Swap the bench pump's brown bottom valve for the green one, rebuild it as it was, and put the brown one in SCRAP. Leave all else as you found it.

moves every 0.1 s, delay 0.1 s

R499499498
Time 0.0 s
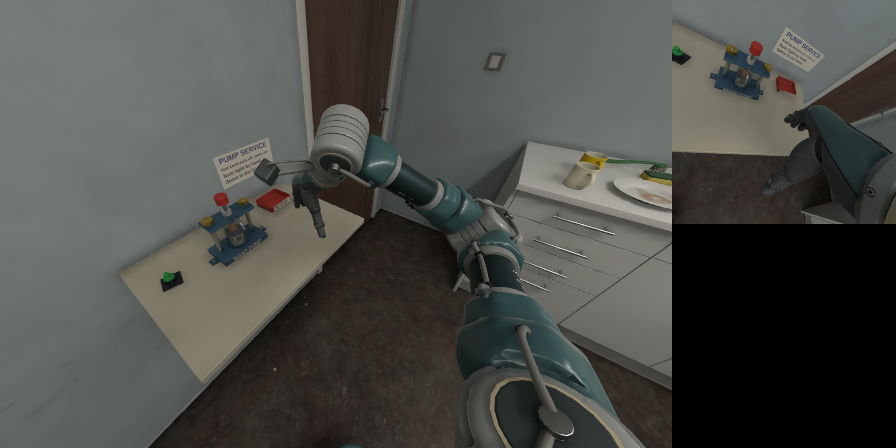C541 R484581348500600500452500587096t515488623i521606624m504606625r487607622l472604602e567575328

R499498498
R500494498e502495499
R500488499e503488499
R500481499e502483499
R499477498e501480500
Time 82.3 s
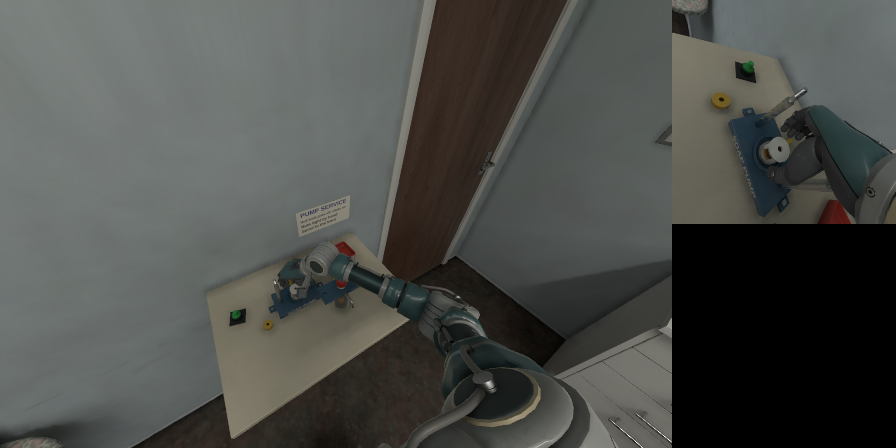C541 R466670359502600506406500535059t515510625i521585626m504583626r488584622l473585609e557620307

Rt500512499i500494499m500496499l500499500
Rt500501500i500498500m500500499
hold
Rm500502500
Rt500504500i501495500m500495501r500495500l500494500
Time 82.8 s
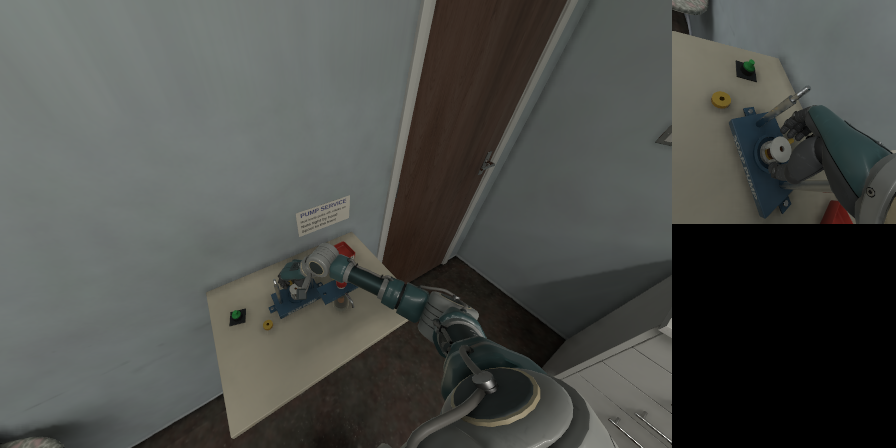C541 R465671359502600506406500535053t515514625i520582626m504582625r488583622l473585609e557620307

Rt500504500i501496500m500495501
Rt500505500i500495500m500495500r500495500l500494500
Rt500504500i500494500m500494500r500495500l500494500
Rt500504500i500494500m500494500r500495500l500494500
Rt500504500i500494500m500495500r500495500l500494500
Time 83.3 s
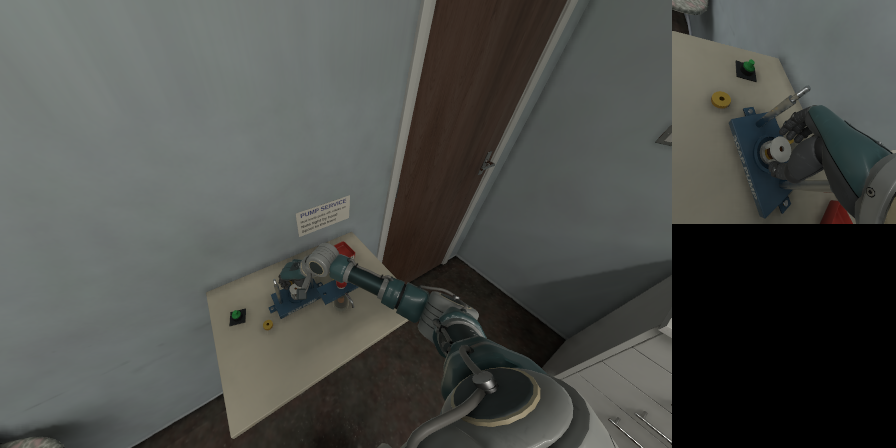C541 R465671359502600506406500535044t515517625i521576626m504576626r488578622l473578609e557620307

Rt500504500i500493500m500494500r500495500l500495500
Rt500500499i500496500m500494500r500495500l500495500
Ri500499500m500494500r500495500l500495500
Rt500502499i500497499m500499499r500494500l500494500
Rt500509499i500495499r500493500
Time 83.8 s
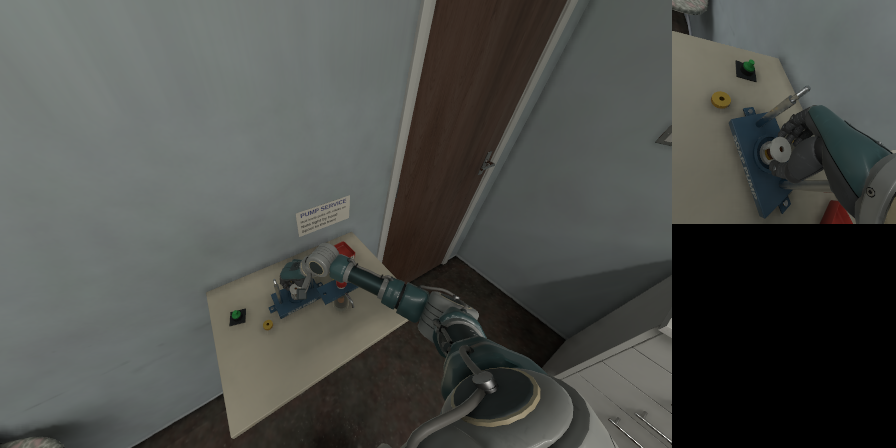C541 R465671360502600506406500535036t515518624i521570626m504568626r488570622l472569609e557620307

Rt500510499i500494499
R500495498m500499500
R500487498m500498500
R500480499t501507499m500497499
R500476499t501506499
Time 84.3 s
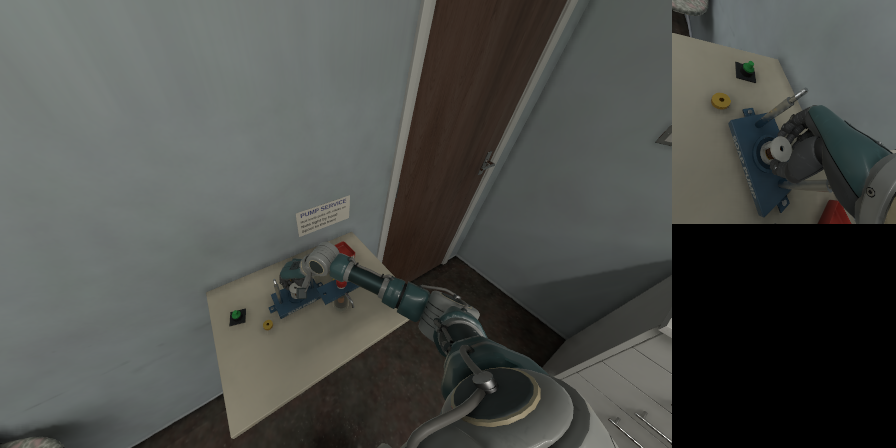C541 R466669359502600506406500535034t515520624i522570626m504569626r488563622l472565609e558619308

R503478496i499495499
R508483492m501498500
R514490483m501499500
R516496472
R516505462
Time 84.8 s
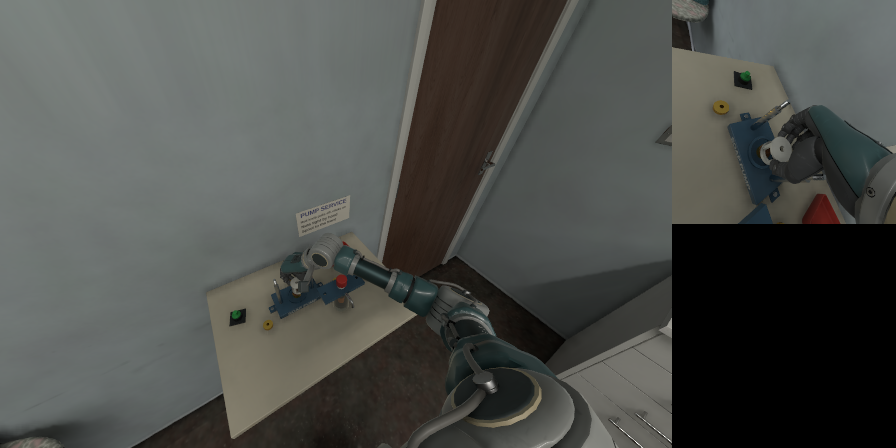C541 R469659356502600507406500535034t515519624i521570626m504568625r488563622l472565609e563616308

R513514456
R511523457
R510529465t500507499m500498499
R508528477t500508499i500494499
R504522489
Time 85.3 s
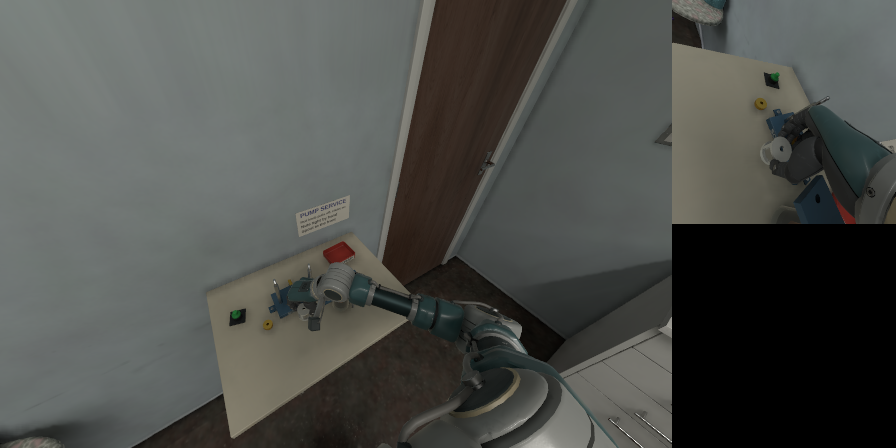C541 R476668337502600507406500535034t515520624i521570626m504568625r488563622l472565609e574619298

R501515497
R499510499
R499505499
hold
hold
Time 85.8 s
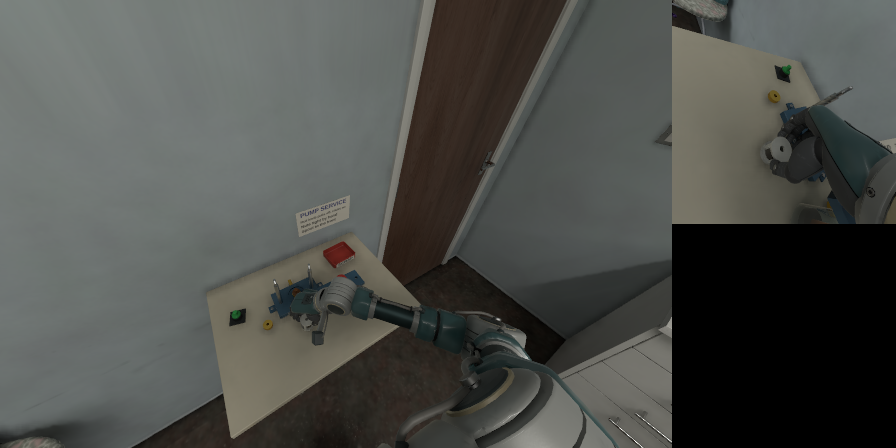C541 R477675335502600506406500535034t515520624i521569626m504568625r488563622l472565609e575621295

Rt501506500i500496499
Rt500502500i500499500m500499500
R500499498t500499500i500501500m500501500r500501500l500501500
R500498498i500501500m500502500r500502500l500502500
Rt500498500i500502500m500502500r500503500l500503500
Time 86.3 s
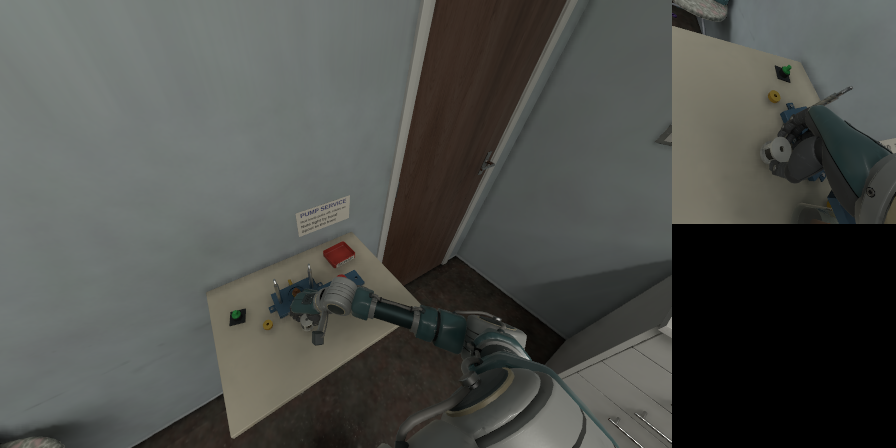C541 R477675335502600506406500535037t515518625i522570626m504569625r488563622l472565609e575621295

R499497499t500498500i500503500m500503500r500503500l500503500
R499490499t500495500i500507500m500507500r500507500l500507500
R499483500t500491500i500511499m500512500r500516500l500517500
R498480504t500494500m500510500r500516500
R497479510501502500500t500498500
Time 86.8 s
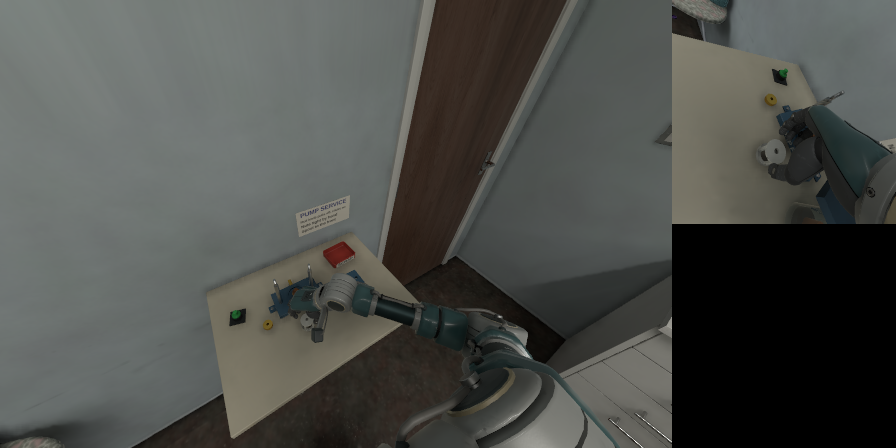C541 R477671335502600506406500535052t515512625i522579626m504579625r488575622l472578610e575620296

R493479521502507501500i499501500l500504500
R489481531504512502500
R485488538505515502500
R482495539506515502500
R481503533505511502500
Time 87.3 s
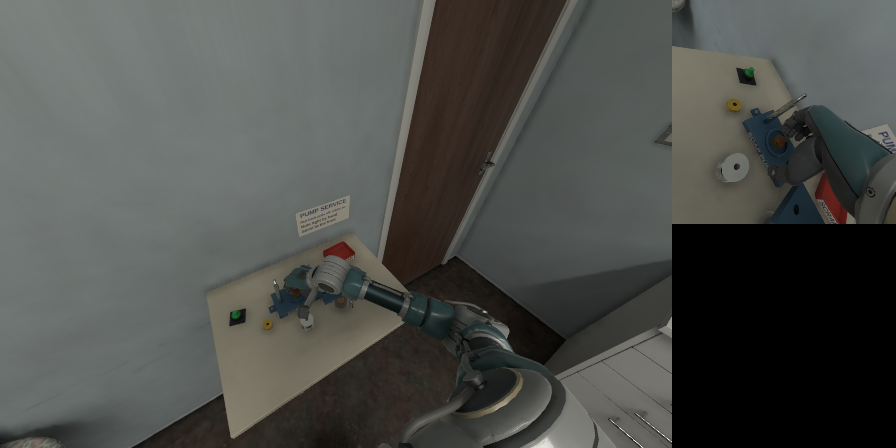C541 R471662350501599512414495550056t515511624i521582625m504582625r488583622l472585609e568621300

R482509524504507501500
R488512513
R494511505501501500500
R498507500
hold
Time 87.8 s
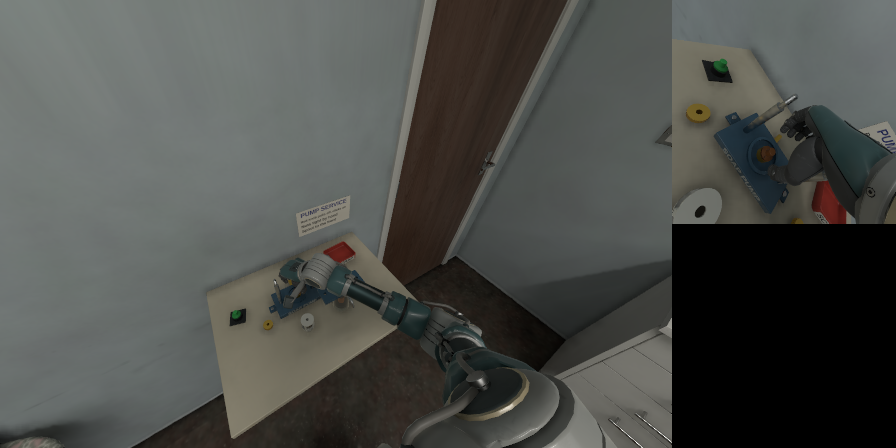C541 R465667360501599516419492558056t515511624i521582625m504582625r488583622l472585609e558625301

hold
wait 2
R500505499t500506500i500494500m500494500r500494500l501495500
R500511499t500512500i500489500m500489500r500489500l501489500
R500514499t500512500i500488500m500488500r500488500l500489500
R499511499t500502500i500499500m500499500r500494500l500494500
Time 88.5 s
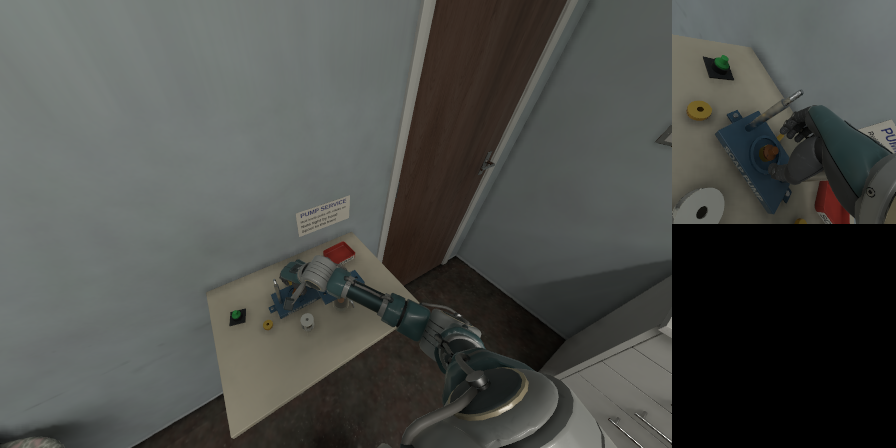C541 R465669360501599516419491557046t515516625i521577625m504577625r488578622l473580609e557626300

R499506499t501506499i500497500m500499500r500496500l500495500
Rt500503500i500497500m500497500
Rt500503500i500496500m500497500
Rt500505499i500495499m500496499
Rt500503500i500496500m500496500r500496500l500497500
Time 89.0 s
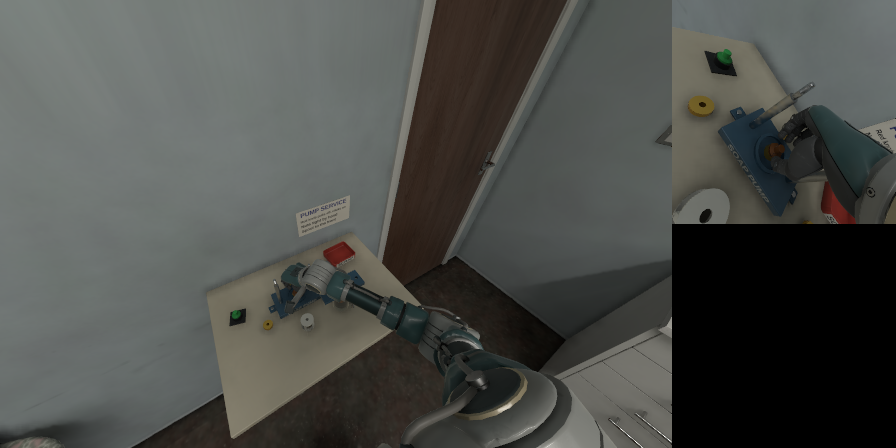C541 R465673360501599516419491557030t515525624i521569626m504570625r488570622l473571609e557627299

Rt500504500i500495500m500495500r500495500l500495500
Rm500496500r500495500l500495500
Rt500503500i500495500m500495500r500494500l500495500
Rt500504500i500495500m500495500r500495500l500494500
Rt500504500i500495500m500495500r500494500l500494500
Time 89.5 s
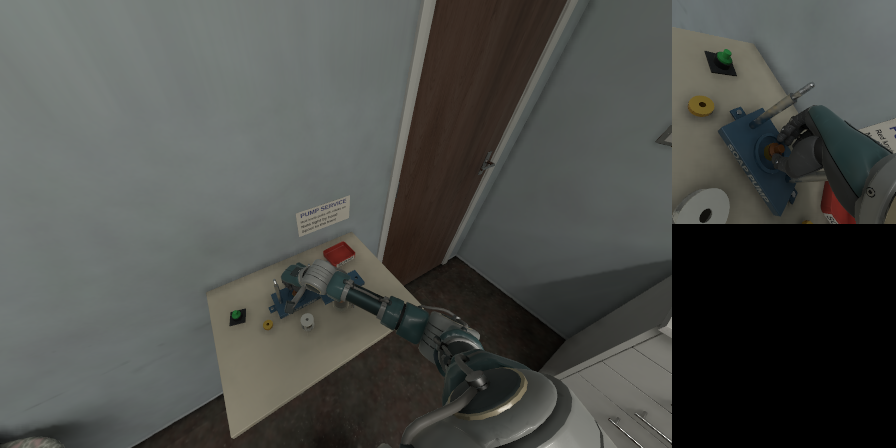C541 R465673360501599516419491557020t515529624i521563625m504565625r488564622l472566609e557627299

Rt500504500i500495500m500495500r500494500l500494500
Rt500504500i500495500m500495500r500494500l500494500
Rt500499500i500495500m500495500r500494500l500494500
Ri500499500m500495500r500494500l500495500
Rm500495500
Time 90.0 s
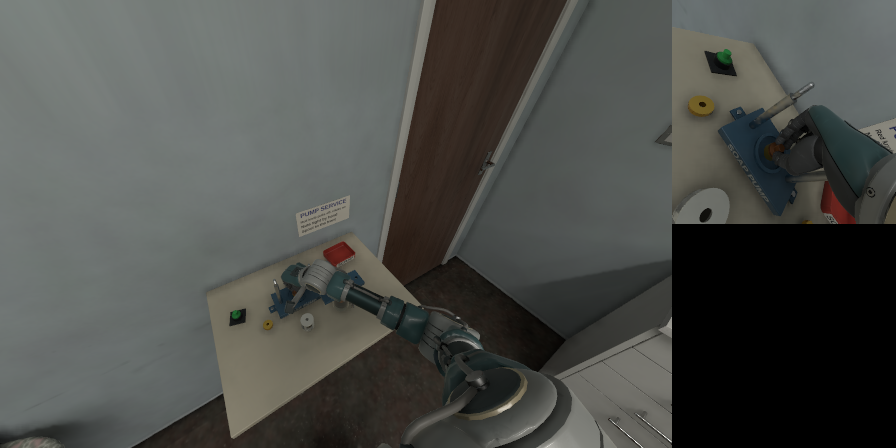C541 R465673360501599516419491557010t515532625i521557626m504556625r488554622l472555610e557627299

Rm500495500
Rt500506499i500495499m500500499r500498499l500498500
Rt500508498i500494498
R500498498m500501499l500498500
R500493498r500499500
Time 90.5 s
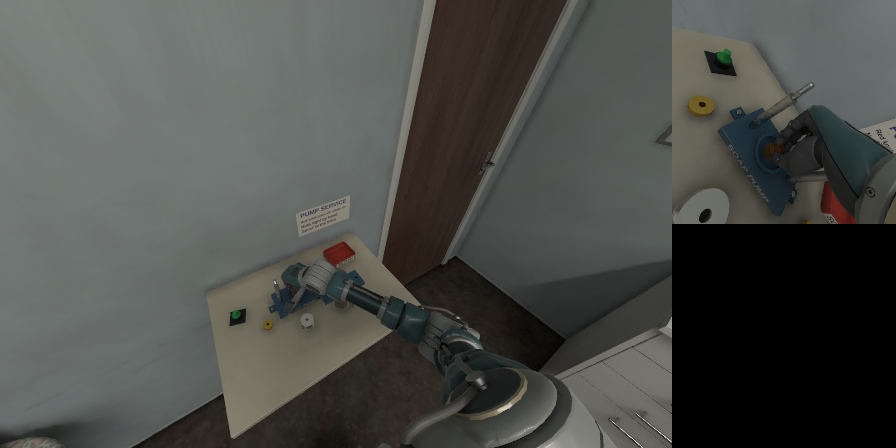C541 R465673360501599516419491557007t514533624i521556626m504554625r488550621l472552610e557627299

R499487501t502505499
R497487510
R496491520
R498495533
R502495543500501501500
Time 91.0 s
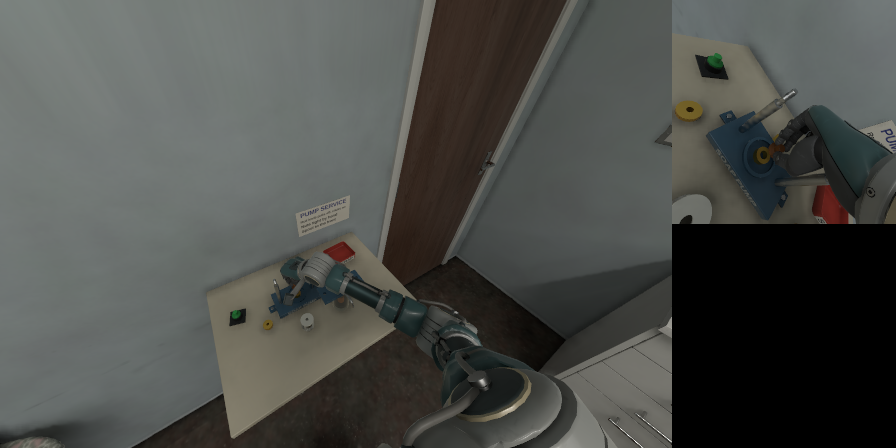C541 R465668365501599516419491557007t515533624i521556626m504553625r488549621l472551610e555625303

R512494548500503501500
R522494546501505500500
R532494540501506500500
R538495533501506500500t501506499i499494499
R543496529500506500500
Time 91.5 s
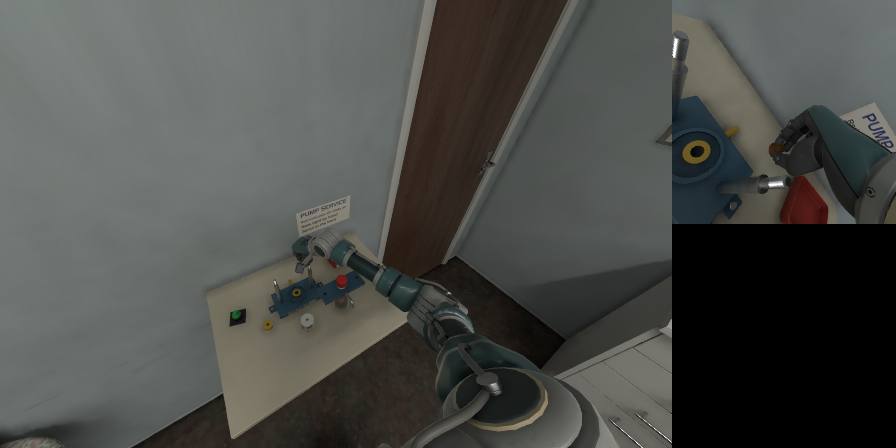C541 R473666387502599516422491562007t515533624i521556626m504553625r488549621l472551610e553618310

R545498526500506500500t502505499i500495499
R545501524501506500500
R542503521501506499500
R531505517
R519508512
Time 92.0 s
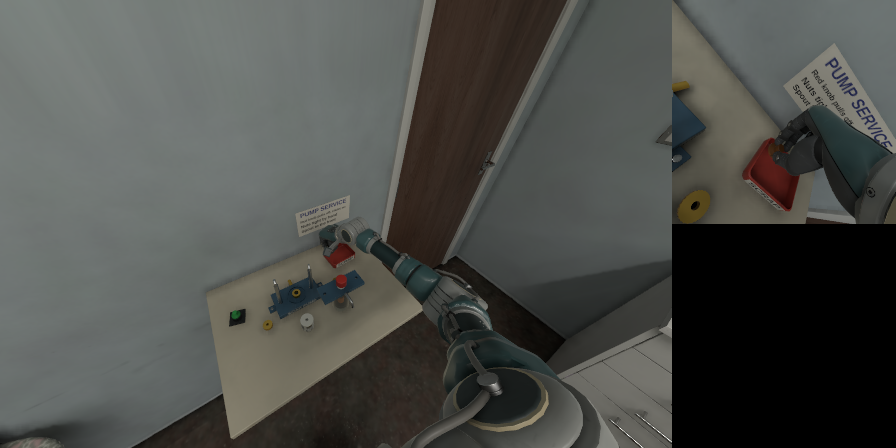C541 R496666402503599516429491570007t515533625i522556626m504553625r488549621l472551610e561613312

R508515506
R502520501
R499520498
R499517497
R499510498
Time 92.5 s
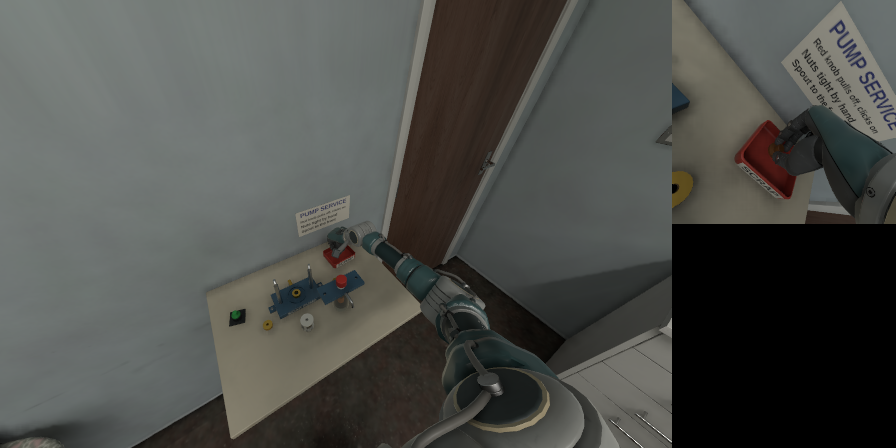C541 R501674405504599516430491571007t515533625i522556626m504553625r488549621l472551610e559614312

hold
hold
R500500498t501504499
R500499498t500501500i500499500
Rt500499500i500501500m500501500r500501500l500501500
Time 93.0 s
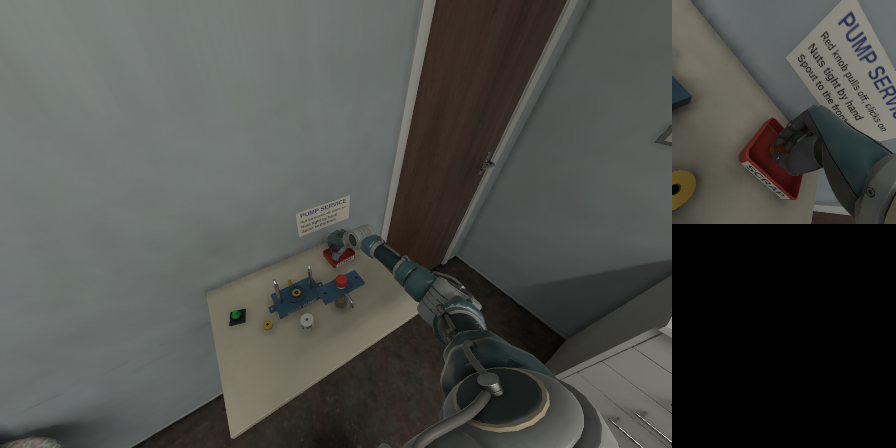C541 R501676406504599516430491571007t515533625i522556626m504553625r488549621l472551610e558615312

R499497498t500499500i500501500m500502500r500502500l500502500
R499491498t500498500i500502500m500503500r500503500l500503500
R498484497t500497500i500503500m500503500r500503500l500503500
R493484494t500495499i500507499m500507500r500507500l500506500
R484488489t500492500i500511499m500512501r500517501l500513500
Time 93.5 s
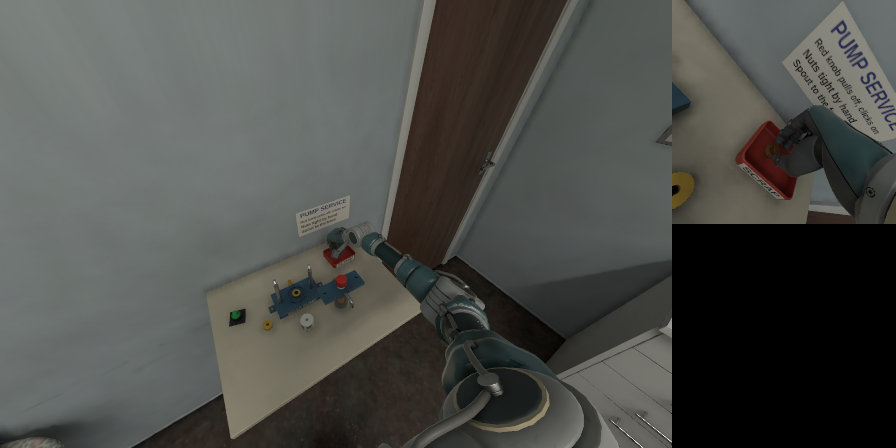C541 R500672405504599516430491571013t515530625i522559626m504556624r488552621l472554610e559614312

R470492482t500495500i499509499r500515500l500516500
R460494476t500498500
R453495472499499500500t500501500r500504500
R452495471499497500500m500501500
R452495471500496500500
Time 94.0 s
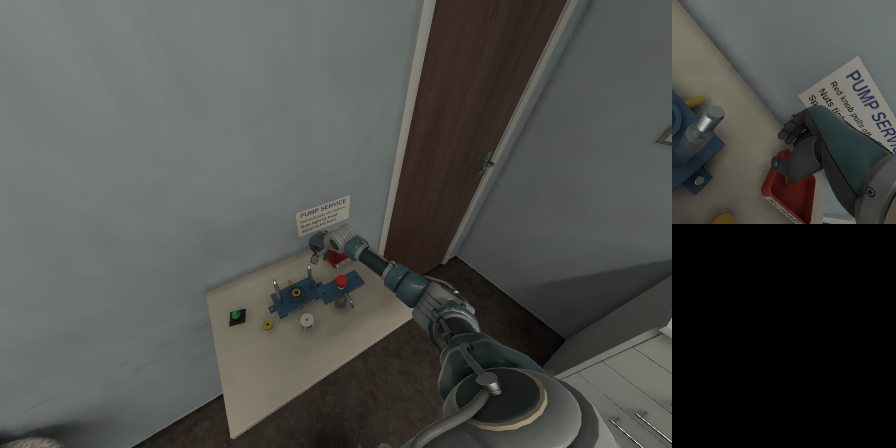C541 R482669395504599516429492570028t515525624i521569625m504568626r488568622l472571610e555617311

R453496471500497500500
R453497469500497501500
R453498468500496501500
R454499467500496500500e476507497
R455499467500497500500
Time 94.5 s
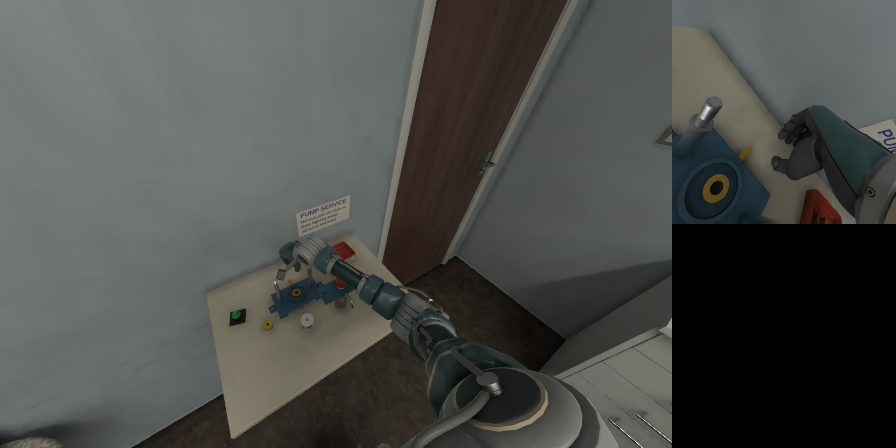C541 R458668380502599516425491565028t515525624i521569625m504568626r488568622l472571610e543623308

R456499466500497500500
R457500464500496500500
R458499462500496500500
R461500460500497500500
R463500458500497500500
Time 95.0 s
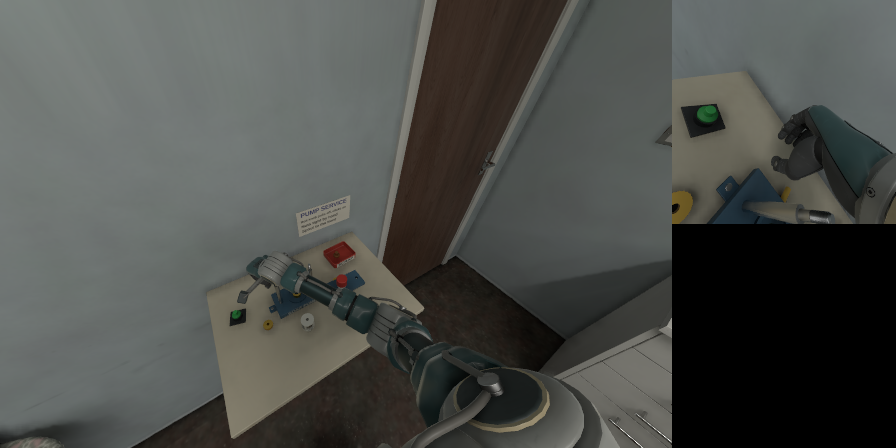C541 R436668362501599516421491561028t515525624i521569625m504568626r488568622l472571610e530627305

R465500457499497500500
R469500459
R474501464500499500500
R483504474
R492506485
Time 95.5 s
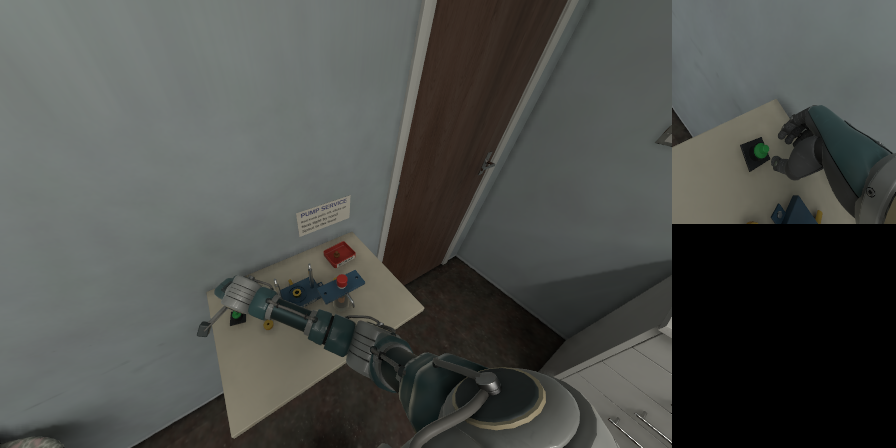C541 R419669342501599516419491558028t515525624i521569625m504568626r488568622l472571610e517631296

R498505494
hold
hold
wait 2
R500501501
R501504503
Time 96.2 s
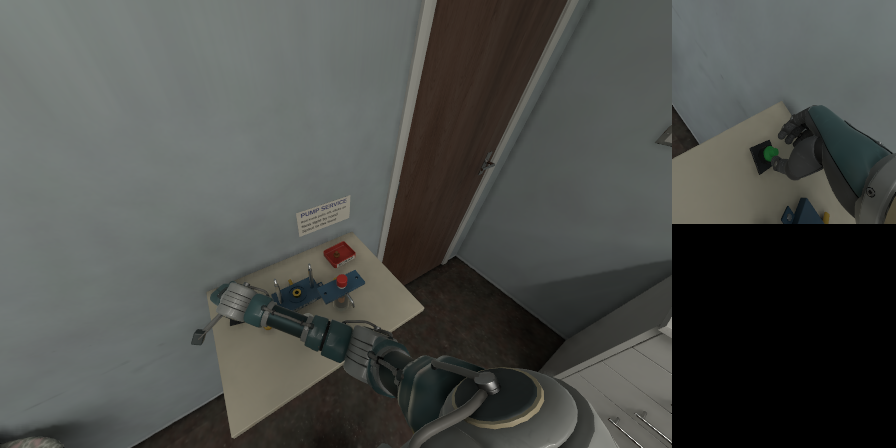C541 R419670341501599516419491558028t515525624i521569625m504568626r488568622l472571610e517632295

R501508502e501498504
R500510500
R500510499
R500509498
hold
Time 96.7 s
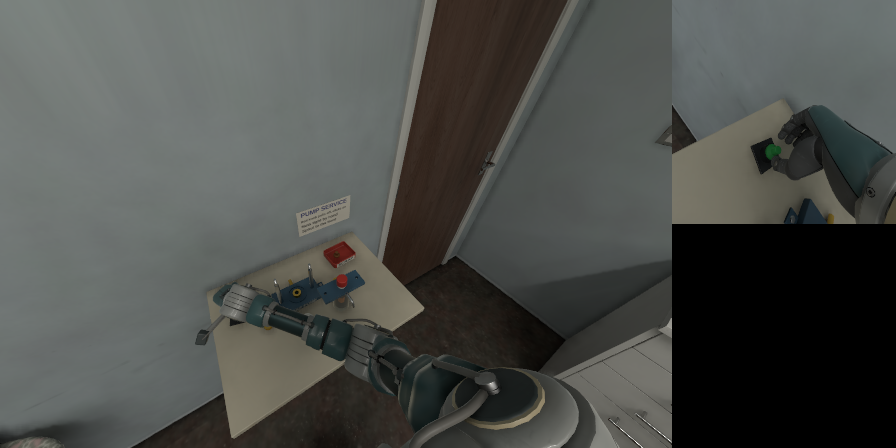C541 R419674342501599516419491558028t515525624i521569625m504568626r488568622l472571610e517632296

R499501499
hold
hold
Rt500503500i500498500m500497500r500497500l501497500
Rt500506500i500495500m500495500r500494500l501494500
Rm500495500
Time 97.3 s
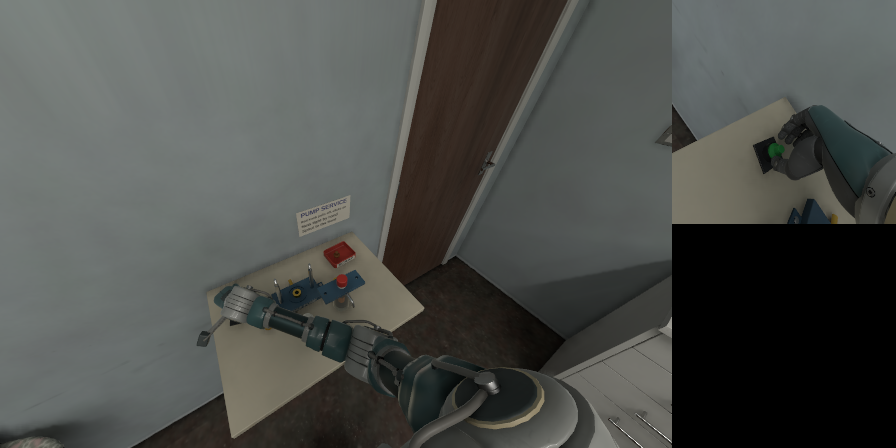C541 R419675342501599516419491558028t515526624i521568625m504568626r488568622l472571610e517632295

Rt500505500i500495500m500494500r500494500l500494500
Rt500504500i500495500m500494500r500494500l500494500
Rt500504500i500495500m500494500r500494500l500494500
Rt500505500i500495500m500494500r500494500l500494500
Rt500505500i500495500m500494500r500494500l500494500
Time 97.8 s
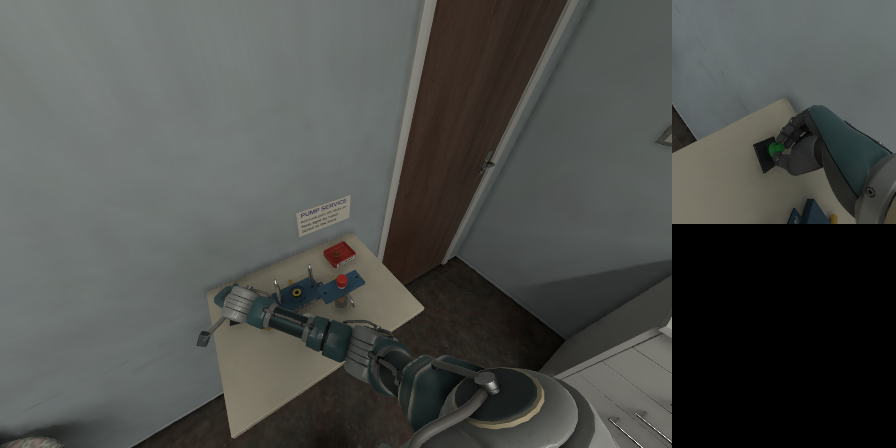C541 R419675342501599516419491558012t515533625i521561625m504559626r488558622l473561610e517632295

Rt500500499i500498500m500494500r500494500l500494500
Rt500503499i500498499m500499499
Rt501508497i500496498
hold
R500498498t501507498i500497499
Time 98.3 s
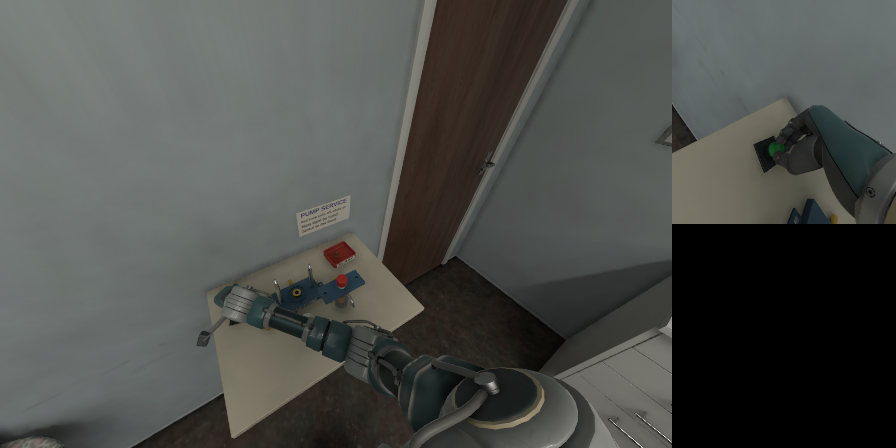C541 R419675342501599516419491558007t515534624i521558625m504555625r488551622l472553610e517632295

R500491499t500505499m500498499
R501483501
R506476508
R513473516
R521472527
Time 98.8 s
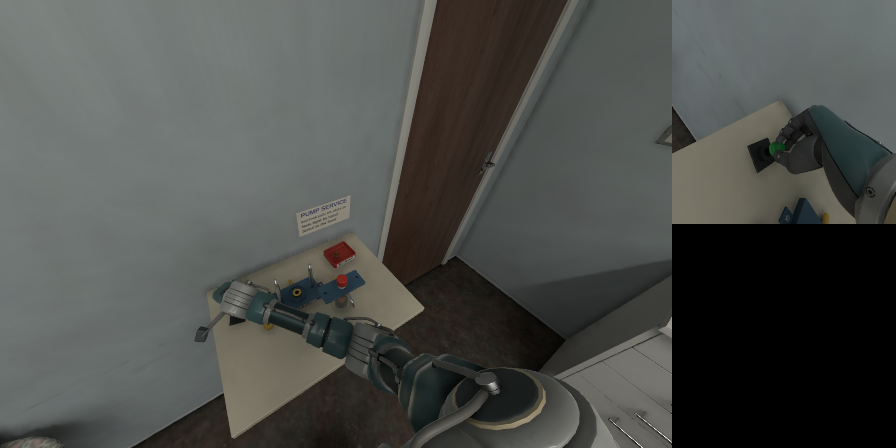C541 R420669343501599516419491558006t515536624i521559625m504555625r488551622l472553610e518631297

R527473535
R534477538t501506499i499496499m500499500
R538481535
R543489527i499495499
R547496519501500500500
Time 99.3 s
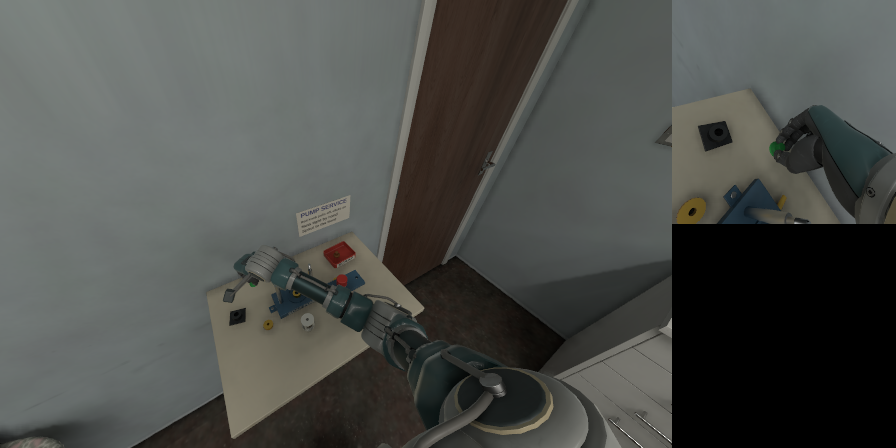C541 R435657360501599516419492558006t515536625i521559626m504555625r488551622l472553610e529625306

R549505507
R549512496t501506498
R544520486i500495498
R536524482
R522524485
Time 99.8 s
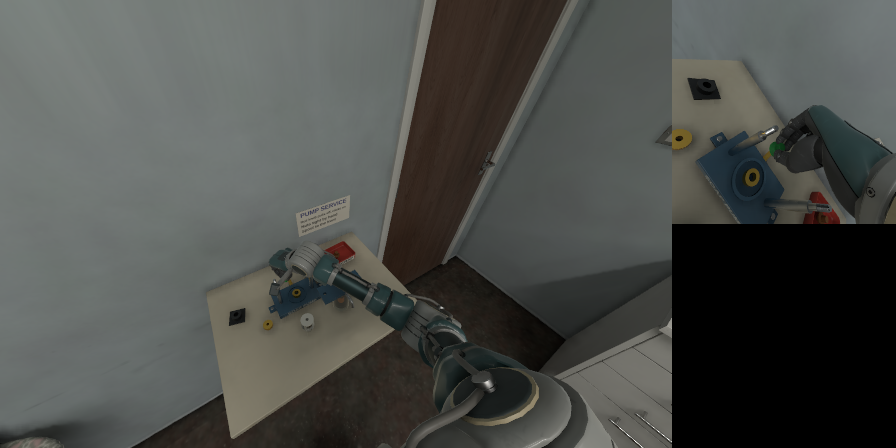C541 R461662362500599516419491558006t515536624i521559626m504555626r488551622l472553610e554626301

R509519492
R502511497
R500504498500500499500
hold
hold
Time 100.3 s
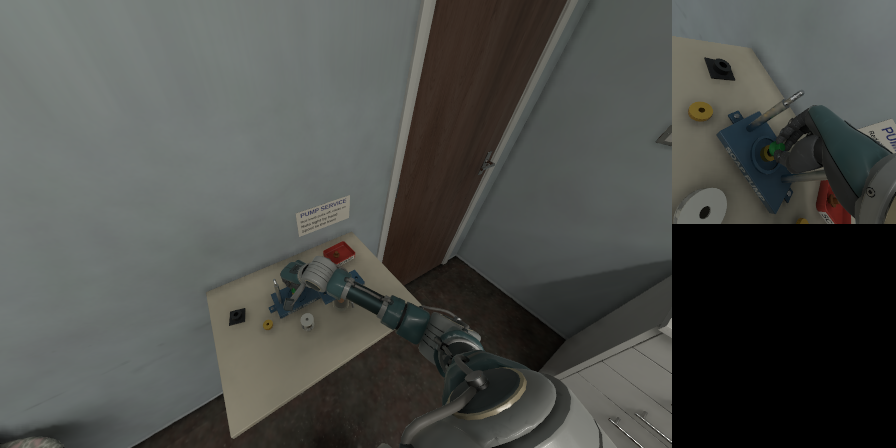C541 R465669359501599516419491558006t515536624i521559626m504555626r488551622l472553610e557627299

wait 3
R500501499
R500503498
R500504498
R500504498
R500505499
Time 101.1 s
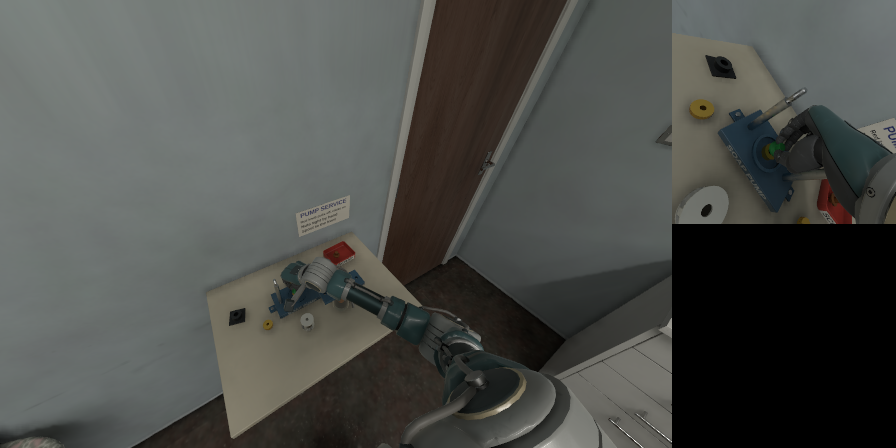C541 R466670359501599516419492558006t515536624i521559626m504555626r488551622l472553610e557627299

R500505499
R499505499
R499504498
R499503498
hold
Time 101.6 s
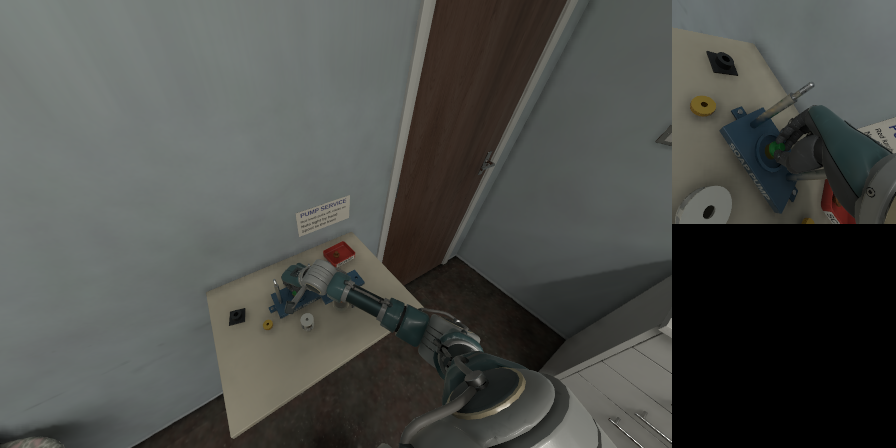C541 R466672359501599516419492558006t515536624i521559625m504555626r488551622l472553610e557628298

Rt502507498i500495498m500498499
R500499499
hold
hold
hold
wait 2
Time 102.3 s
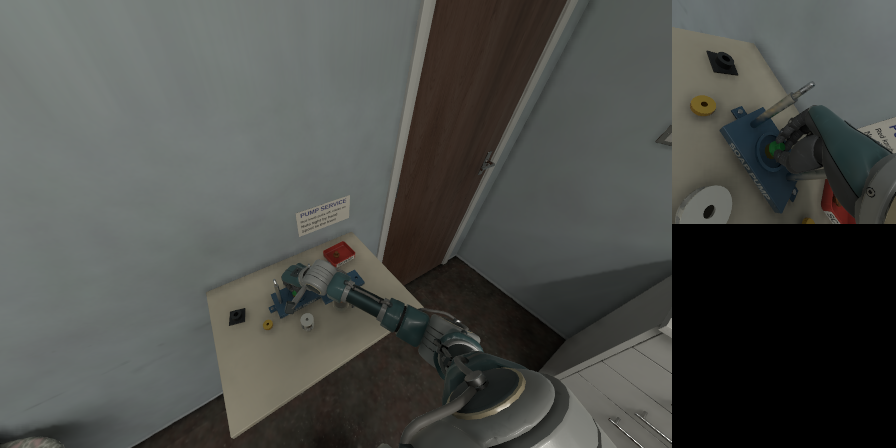C541 R466672359501599516419492558006t515536624i521559625m504555625r488551622l472553610e557628298

Rt501504499i499497499m500499500
R500499498t500501500i500499500m500499500
R500498498t500499500i500501500m500501500r500501500l500501500
R500497499t500498500i500502500m500502500r500502500l500502500
R499491499t500498500i500502500m500503500r500503500l500503500
R500485498t500497500i500503500m500504500r500504500l500504500
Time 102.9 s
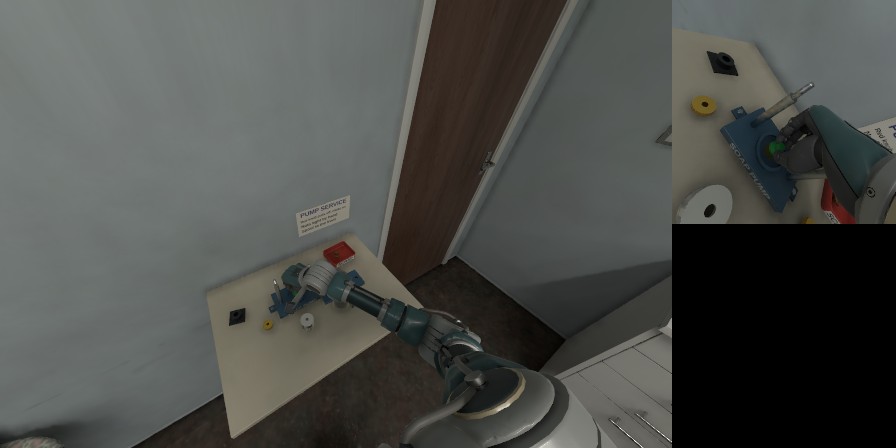C541 R466672359501599516419492558008t515535625i521560625m504556625r488552622l472554610e557628298

R503484496t500493500i500508500m500510500r500512500l499510500
R507487492t500488500i500513500m500515500r500517500l501514500
R513489481499497500500t500484500i500516500m500517500r500520500l499520500
R517491470498493499500t500483500i500516500m500517500r500519500l500518500
R518495461496489498500i500510500l501513499
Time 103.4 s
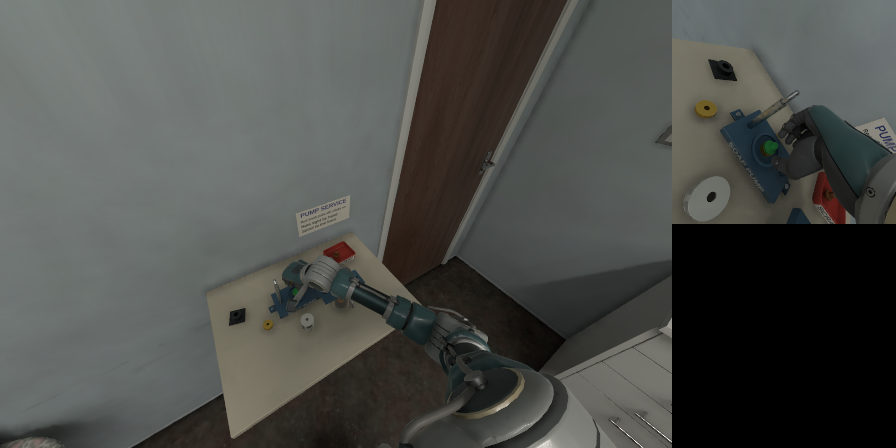C541 R469665356501599516418492557034t515523625i521573626m503571626r488569622l473569610e562626298

R516500457495486497500i500504500r500508500l501509499
R512506460495486498500
R508511468495488498500
R505513481497493499500
R502512491499497499500
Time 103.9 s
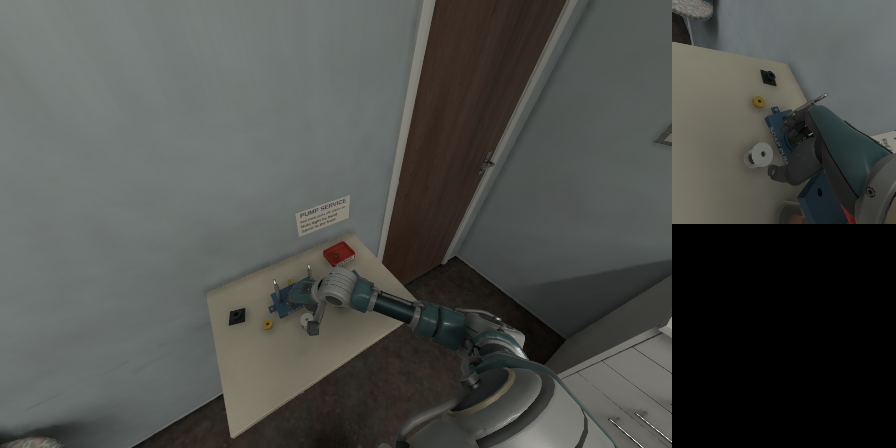C541 R476667337502600508408499538056t515511625i521583626m503582626r488583622l473585609e574620296

R500507496
R499502498
hold
hold
hold
R499505499
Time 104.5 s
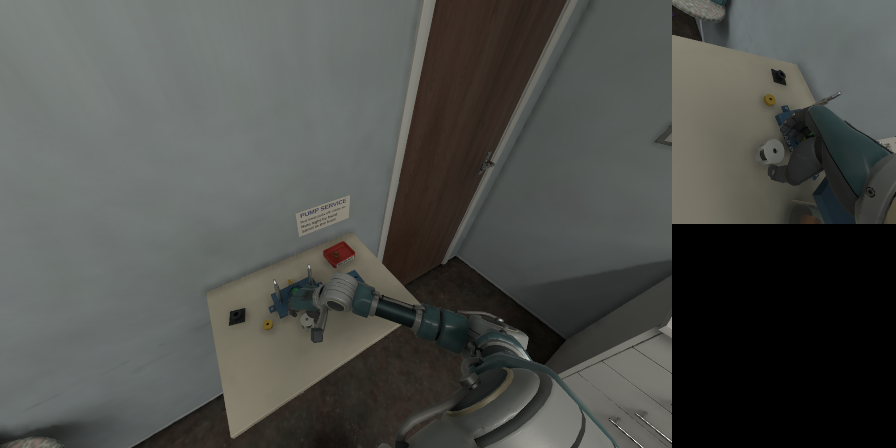C541 R477670334503600507407500536056t515511625i521583626m503582626r488583622l473585609e575620295

R499511499
R499513499
R499511499
R499506499
hold
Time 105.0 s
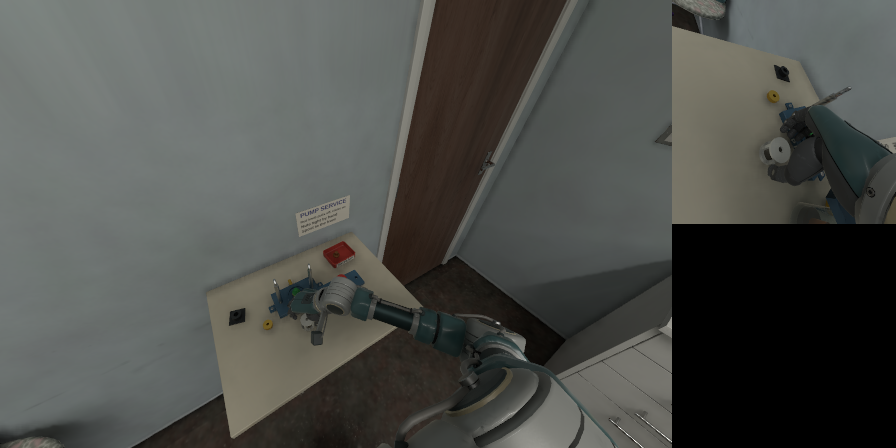C541 R477675335503600507407500536056t515511625i521583626m503582626r488583622l473585609e574622294

hold
Rt500505500i500497500m501497500r500497500l500496500
Rt500507500i500495500m501495500r500495500l500494500
Ri500495500m500495500
Rt500505500i500495500m500495500r500495499l500494500
Rt500504500i500495500m500495500r500494499l500494500
Rt500504500i500495500m500495500l500494500
